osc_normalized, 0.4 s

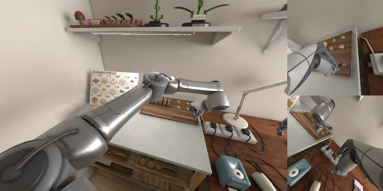R 605 -298 218, 4 3 -100, 86 51 6, 12, tips 15 30 134, 16 71 136, 7 47 80, -11 43 71. L 741 6 61, 0 0 -100, -67 -74 0, 0, tips 18 -45 133, 18 -57 136, 7 -48 68, -11 -45 61. Base. Head 31 33. Camera 133 43 560, 72 43 -55, 51 -86 0

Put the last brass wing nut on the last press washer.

[0.000, 0.000, 0.000, 0.000, 0.000, 0.000, 0.77, 0.000, 0.000, 0.000, 0.000, 0.000, 0.000, 0.000, 0.000, 0.000, 0.000, 0.000, 0.000, 0.000, -0.001, 0.013, 0.000, 0.000, 0.000, 1.00, 0.000, 0.000, 0.000, 0.000, 0.000, 0.000, 0.000, 0.000, 0.000, 0.000, 0.000, 0.000, 0.000, 0.000, 0.000, 0.000, 0.000]
